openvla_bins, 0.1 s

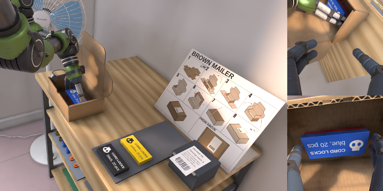R -279 0 1031, -7 77 63, -56 -55 61, 126, tips 0 -75 146, 12 74 147, -12 74 147. L -397 -188 1070, 64 74 19, -69 46 55, 69, tips 0 44 145, 12 -43 147, -12 -43 147. Base. Camera 1433, 15 -82 -56

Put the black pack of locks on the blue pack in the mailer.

131 115 118 135 129 126 255 128 128 128 128 128 128 128 128 128 128 128 128 128 128 128 140 128 128 128 128 128 128 128 128 128 128 128 128
